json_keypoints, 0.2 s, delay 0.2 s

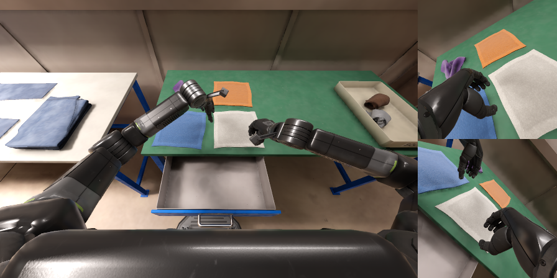R 417 -197 921, 8 2 -100, 97 21 9, 32, tips 15 24 124, 21 71 125, 4 70 125, -12 71 122, -27 73 109. L 554 -14 923, -7 -23 -97, -100 5 6, 50, tips 15 -14 124, 21 -79 125, 4 -79 125, -13 -80 122, -28 -82 109. Base. Head 0 54. Camera 73 -2 1413, 57 0 -82, 0 -100 0
{"right": {"points": [406.9, -199.3, 1041.0, 391.7, -202.0, 919.2, 442.2, -191.3, 923.7], "thumb": [15.5, 23.7, 124.5], "index": [21.3, 70.8, 125.2], "middle": [4.2, 70.3, 125.5], "ring": [-12.1, 71.0, 122.0], "little": [-27.4, 72.7, 109.1]}, "left": {"points": [561.6, 13.6, 1039.4, 518.7, -12.4, 924.9, 588.8, -16.1, 921.0], "thumb": [15.2, -14.0, 124.5], "index": [21.1, -79.5, 125.5], "middle": [4.1, -79.2, 125.4], "ring": [-12.6, -80.4, 122.0], "little": [-27.5, -81.9, 109.3]}, "base": [0.0, 0.0, 0.000], "head": [0.000, 0.948]}

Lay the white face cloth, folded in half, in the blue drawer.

{"right": {"points": [406.8, -199.1, 1041.5, 391.7, -201.9, 919.7, 442.2, -191.2, 924.2], "thumb": [15.4, 24.2, 124.4], "index": [21.3, 71.4, 125.2], "middle": [4.1, 70.2, 125.5], "little": [-27.5, 72.5, 109.1]}, "left": {"points": [562.0, -15.0, 1050.9, 524.7, -28.6, 932.3, 594.9, -35.3, 931.9], "thumb": [15.3, -13.9, 124.5], "index": [20.8, -79.9, 125.5], "middle": [4.1, -79.1, 125.4], "ring": [-12.6, -80.2, 122.0], "little": [-27.5, -81.7, 109.3]}, "base": [-0.2, 0.0, 0.000]}
